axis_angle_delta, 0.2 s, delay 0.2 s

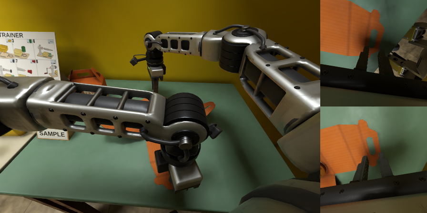R 588 -219 855, -1 2 -100, 98 -18 -1, 24. L 215 -119 852, 0 -2 -100, -98 18 0, 22. Base. Head -24 42. Camera 116 -34 1197, 68 -30 -67, -41 -91 0

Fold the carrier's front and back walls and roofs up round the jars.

right position: 1.1 0.2 -2.4; rotation: -0.93 -0.36 -0.02 1.2; gripper: 2.1
left position: -1.0 -0.2 -2.2; rotation: 0.97 0.24 0.00 1.0
base: 0.0 0.0 0.0
